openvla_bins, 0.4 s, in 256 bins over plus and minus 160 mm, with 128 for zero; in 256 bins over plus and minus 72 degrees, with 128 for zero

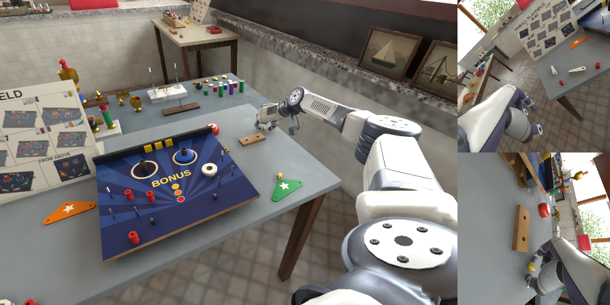R 151 -101 925, 8 34 94, -99 -10 12, 14, tips 15 28 123, 16 71 125, 6 44 71, -10 40 63, -21 40 57. L -546 321 128, 0 76 65, 55 54 -64, 15, tips 16 -26 124, 15 -68 126, 6 -44 74, -10 -40 66, -21 -39 60. Base. Head -39 40. Camera 1335, 0 -76 -65

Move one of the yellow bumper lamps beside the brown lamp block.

128 118 119 128 128 128 20 128 130 127 128 124 127 128 128 125 128 128 127 129 129 127 128 128 128 128 128 128 41 128 128 128 128 128 128 128 128 128 128 128 128 128 128 128 128 128 128 128 128
